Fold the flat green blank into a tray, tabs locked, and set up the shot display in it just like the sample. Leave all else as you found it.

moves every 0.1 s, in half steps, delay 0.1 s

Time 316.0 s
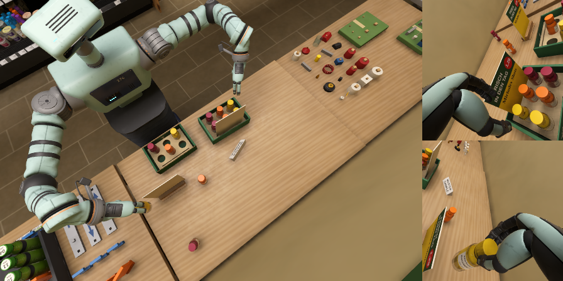C571 R434657250500600500600500495023t513520604i518555605m504556605e351652263 L519680372500600500500500600045t512490604i517432606m504432605e494658458

R527498623501522499500
R527498623503522500500
R525498624503520500500
R525498624501520499500
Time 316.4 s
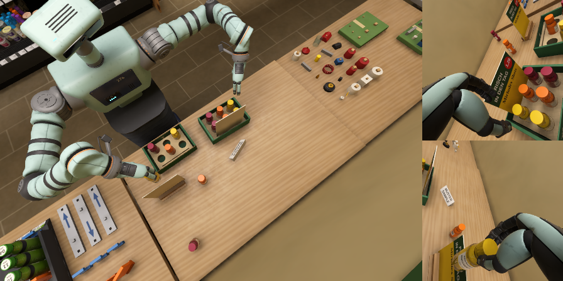C571 R441657277500600500598500478023t513520604i518555605m504556605e354649263 L519680371500600500500500600045t512490604i517432606m504432605e494658458

R525496624501520499500e561454521
R525496622503522500500e569448530
R525498622503522500500e576438543
R524506617501522499500e575440550
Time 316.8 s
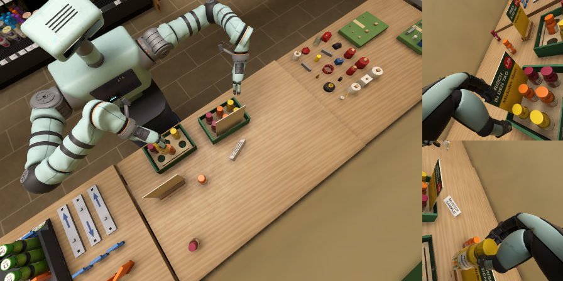C571 R447657304500600500593500463023t513520604i518555605m504556605e367637268 L519680371500600500500500600045t512490604i517432606m504432605e494658458

R517540593501522499500e565472543
R511578565501520499500e555504533
R504602533501520499500e544536518
R499614510501522499500e533554507
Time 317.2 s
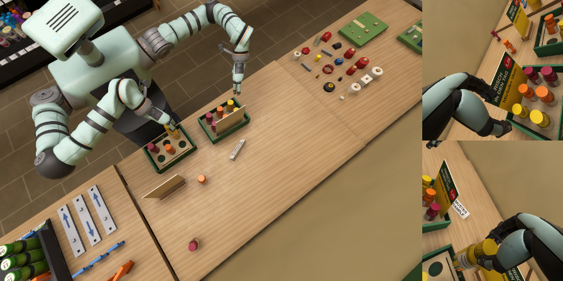C571 R452669323500600500586499448023t513520604i518555605m504556605e381630277 L519679372500600500500500600045t512490604i517432606m504432605e494658458

R496620501503522500500e527562504
R496616501501520501500e527564507
R497594503500516500500
R499564501499512499500
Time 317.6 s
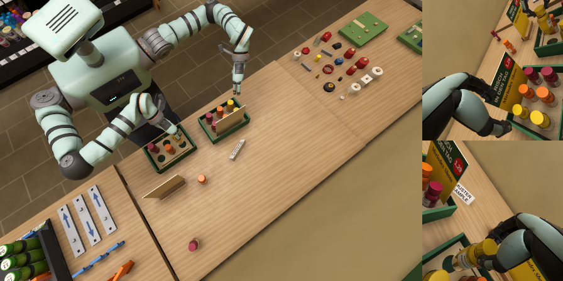C571 R452696323500600501576501435023t513520604i518555605m504556605e388642278 L519680371500600500500500600045t512490604i517432606m504432605e494658458

R497530500
R496508501500502500500
hold
hold
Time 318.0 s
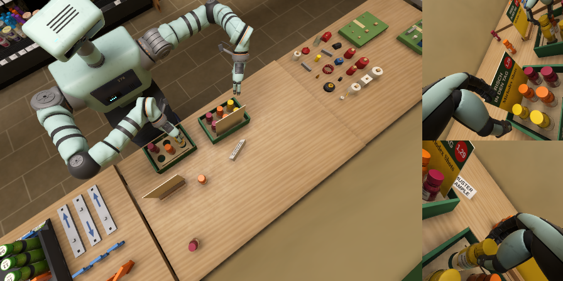C571 R452703323500600500573500432023t513520604i518555605m504556605e390647279 L519679372500600500500500600045t512490604i517432606m504432605e494658458

hold
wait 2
R499494499 L496496501
hold
R497496500
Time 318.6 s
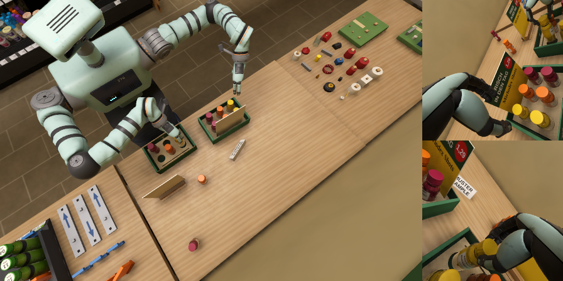C571 R452702323500600500573500432023t513520604i518555605m504556605e390647279 L519680372500600500500500600045t512490604i517432606m504432605e494658458

hold
hold
R499510501
R499524504
R497530503
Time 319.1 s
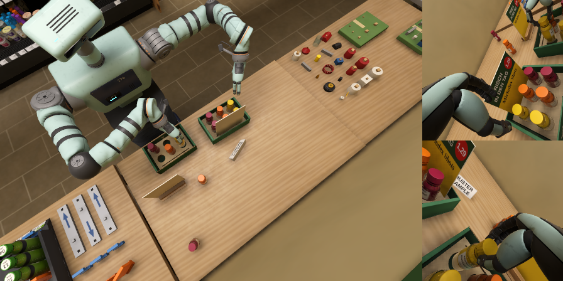C571 R452704323500600500573500432023t513520604i518555605m504556605e390648279 L519680372500600500500500600045t512490604i517432606m504432605e494658458

R497528500
R497526500
R496526501
R497520500
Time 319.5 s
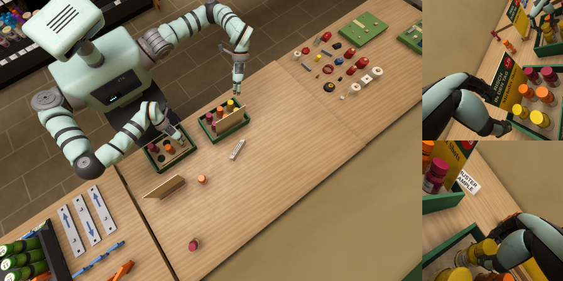C571 R452711323500600500573500432023t513520604i518555605m504556605e391653280 L519680372500600500500500600045t512490604i517432606m504432605e494658458

R499512501
hold
R496500501
R497500500
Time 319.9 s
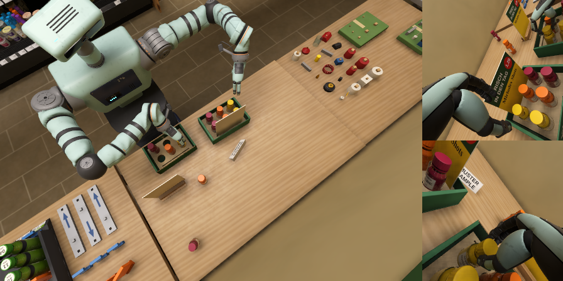C571 R452714323500600500573500432023t512520604i518555605m504556605e391656280 L519679372500600500500500600045t512490604i517432606m504432605e494658458

Rt503517495
Rt502513497i499492498m500496499
Rt501504499i500497499m500498499
R497498500t500499500i500501500m500501500
R497496500t500499500i500501500
R497494500t500499500i500502500m500502500
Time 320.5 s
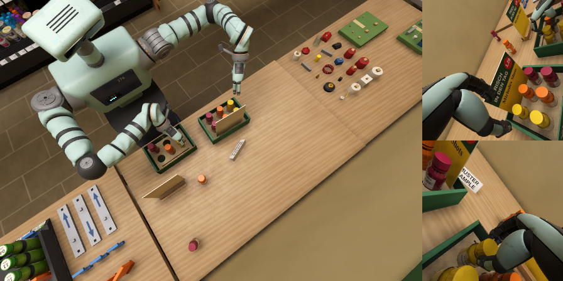C571 R452714323500600500573500432025t513519604i518556605m503556605e391656280 L519680372500600500500500600045t512490604i517432606m504432605e494658458

R497484500t500498500i500502500m500503500
R500468497t500495500i500507500m500507500
R513448473500504500500t500490500i500511500m500511500
R530436445500508500500t500489500i500513500m500513500e484476487
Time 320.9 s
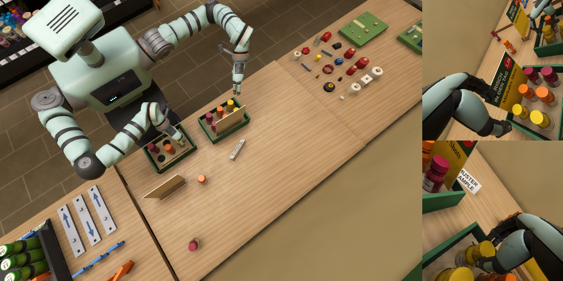C571 R453711323500600500573500432031t513516605i518559605m503560605e391653280 L519680372500600500500500600045t512490604i517432606m504432605e494658458

R544458422500510500500t500492500
R554486407500512500500t500496500
R557498401500514497500
R558500400500512497500
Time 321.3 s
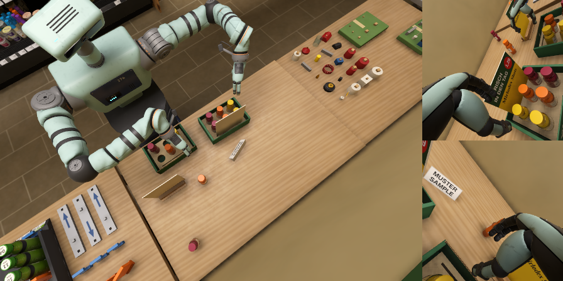C571 R462702307499600501568501427054t512506605i518572605m503572605e387651277 L519680372500600500500500600045t512490604i517432606m504432605e494658458

R558502400499512499500
R554502404499512499500
R544500422499510499500
R530500445497508497500
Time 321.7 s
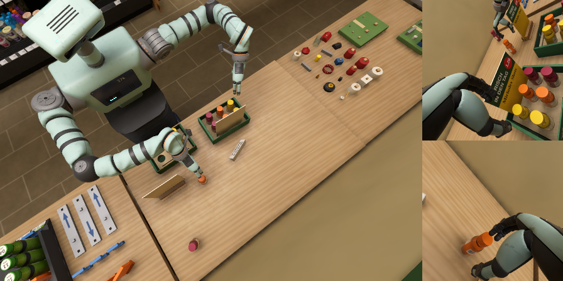C571 R475703285500600502561502421054t512506605i518572605m503573605e389655279 L519679372500600500500500600045t512490604i517432606m504432605e494658458

R513500470
R503498492
hold
hold
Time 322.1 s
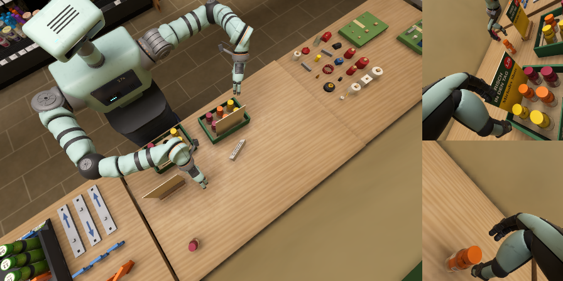C571 R480703277500600501558500419055t512506605i518572605m503573605e391656281 L519680372500600500500500600045t512490604i517432606m504432605e494658458

hold
hold
R496498501
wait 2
R497524503t500503500i500497500m500497500
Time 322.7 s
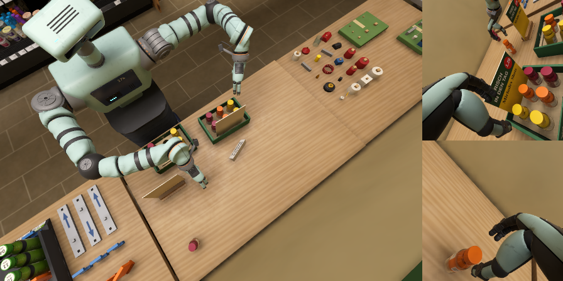C571 R479704277501600500558500419055t512506605i518572605m503573605e391656281 L519680372500600500500500600045t512490604i517432606m504432605e494658458

R497548503t500505500i500495500m500495500
R497546503m500495500
R497534503t500504500i500495500m500495500
R497518500t500504500i500495500m500495500
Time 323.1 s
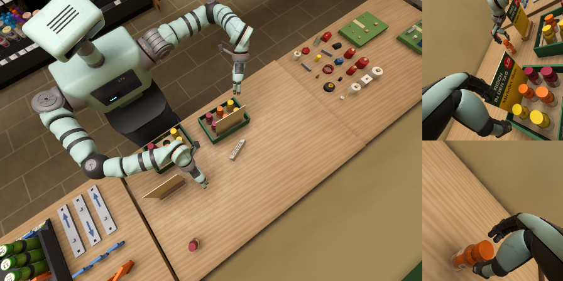C571 R480713278501600500558500419046t512510605i518568605m503568605e392661281 L519680372500600500500500600045t512490604i517432606m504432605e494658458

R497506500t500504500i500495500m500495500
R496500501t500504500i500495500m500495500
Rt500504500i500495500m500495500
Rt500504500i500495500m500495500
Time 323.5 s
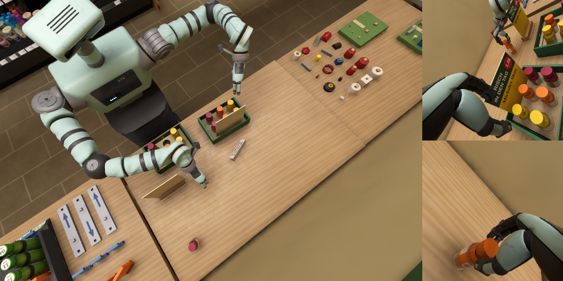C571 R479715278501600500558500419036t513514605i518562605m503562605e392663282 L519680372500600500500500600045t512490604i517432606m504432605e494658458

Rt500505500i500495500m500495500
Rt500505500i500494500m500495500
Rt500505500i500494500m500495500
Rt500501500i500499500m500497500
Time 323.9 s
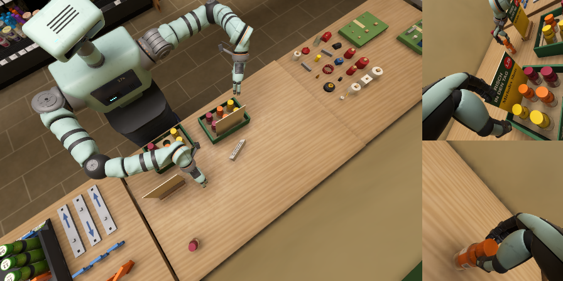C571 R479715277501600500558500419026t513518605i518556606m503557606e392663282 L519680372500600500500500600045t512490604i517432606m504432605e494658458

Rt500507499i499496499m500498499
R497492500t501514496i499493497m500497498
R497478500500496500500t502519495i499489497m500495498
R497440500500478500500t501517495i500490497
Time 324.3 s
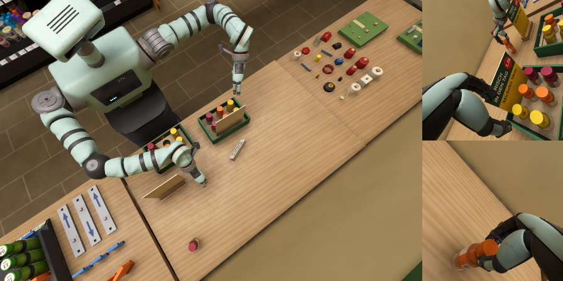C571 R480714277501600500558500419024t513520605i518555605m503556605e392663281 L519680372500600500500500600045t512490604i517432606m504432605e494658458

R496404501500458500500t501517496i500488497m500493498
R496386501500446500500e473448476
R492388503500442500500i499488496
R473406521500442500500
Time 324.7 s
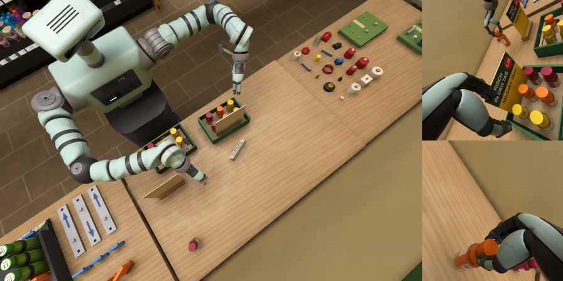C571 R479694277500600500581500442023t513520605i518555606m503556605e387654277 L519679372500600500500500600045t512490604i517432606m504432605e494658458

R453430544501442499500
R435460559501442499500
R422486569500442500500
R416498575501440501500
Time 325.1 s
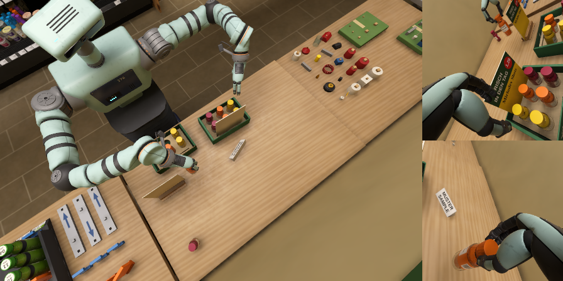C571 R469682288501600500598499482023t513520605i518554605m503555605e377650270 L519680372500600500500500600045t512490604i517432606m504432605e494658458

R418498576501440501500
R418498576501442501500
R418498576501442501500
R418500576501442501500
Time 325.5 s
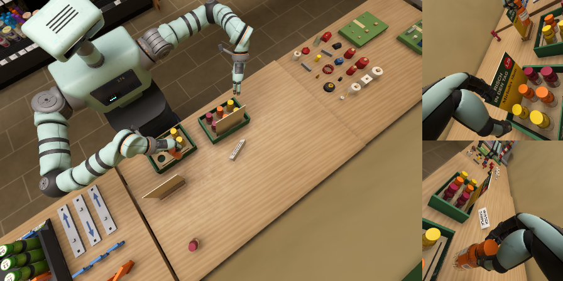C571 R451682304502600499596499527023t513520605i518554605m503555605e365654266 L519680372500600500500500600045t512490604i517432606m504432605e494658458

R418502576503440503500
R421510573501440504500
R428524566500442503500
R453558544501442501500
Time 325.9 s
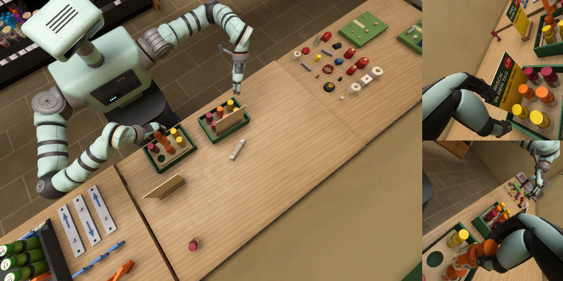C571 R434684320501600499575499566023t513520605i518554605m503555605e360658264 L519679372500600500500500600045t512490604i517432606m504432605e494658458

R477586520501442501500e508588517
R492582506501452501500
R497560503501468501500
R497530503500484500500
